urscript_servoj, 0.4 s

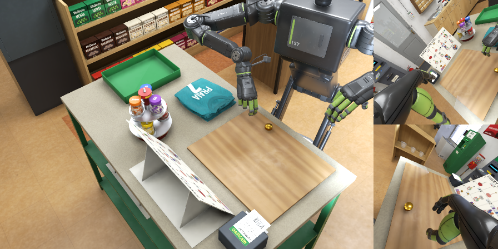R joints 67 56 -82 135 -130 58 -138, 366 -92 937, 1 6 -100, 72 69 5, 46, tips 15 16 124, 24 77 125, 6 77 126, -10 40 66, -21 39 60. L joints 94 61 -56 99 98 -90 1, 466 271 1202, -1 0 -100, -77 64 1, 96, tips 15 12 123, 21 -106 124, 4 -106 125, -13 -107 122, -28 -104 102. Torso joints 439. Base. Camera 1328 368 1955, -53 -44 -73, -60 80 -6
servoj([1.1756, 0.9722, -1.4263, 2.3623, -2.2652, 1.0202, -2.4149]) # right
rq_move(133) # right
set_thumb([0.015, 0.016, 0.124]) # right
set_index([0.024, 0.077, 0.125]) # right
set_middle([0.006, 0.077, 0.126]) # right
set_ring([-0.010, 0.040, 0.066]) # right
set_little([-0.021, 0.039, 0.060]) # right
servoj([1.6464, 1.0658, -0.9796, 1.7258, 1.7172, -1.5706, 0.0238]) # left
rq_move(0) # left
set_thumb([0.015, 0.012, 0.123]) # left
set_index([0.021, -0.106, 0.124]) # left
set_middle([0.004, -0.106, 0.125]) # left
set_ring([-0.013, -0.107, 0.122]) # left
set_little([-0.028, -0.104, 0.102]) # left
set_torso([0.439])
set_base([0.000, 0.000, 0.0000])

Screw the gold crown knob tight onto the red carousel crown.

servoj([1.1206, 0.7344, -1.5255, 2.3506, -2.3642, 1.0631, -2.5018]) # right
set_middle([0.006, 0.077, 0.125]) # right
set_ring([-0.010, 0.040, 0.067]) # right
set_little([-0.021, 0.039, 0.059]) # right
set_base([0.000, 0.000, -0.0001])
